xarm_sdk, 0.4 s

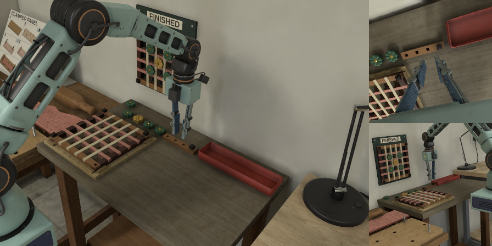R 594 -71 87, -1 0 -100, -1 -100 0, 26. Base. Camera -151 -636 725, 67 50 -55, 62 -78 5
arm.set_servo_cartesian([594.0, -70.5, 87.2, 179.7, 0.3, -0.4])
arm.set_gripper_position(161)
base.move(0.0, 0.0, 0.0)

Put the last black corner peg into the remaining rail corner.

arm.set_servo_cartesian([618.6, -104.1, 63.5, 179.7, 0.3, -0.4])
base.move(0.1, 0.2, 0.0)
